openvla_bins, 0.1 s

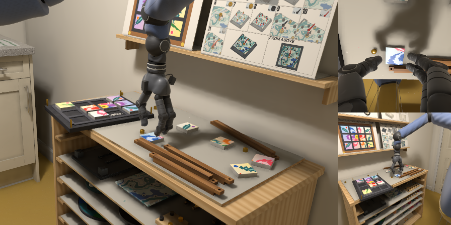R -53 41 1178, -7 94 32, 65 29 -70, 64, tips 0 -44 176, 15 43 178, -15 42 178. Base. Camera 493, 7 -94 -33

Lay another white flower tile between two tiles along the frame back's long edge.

127 131 129 128 129 128 109 128 128 128 128 128 128 128 128 128 128 128 128
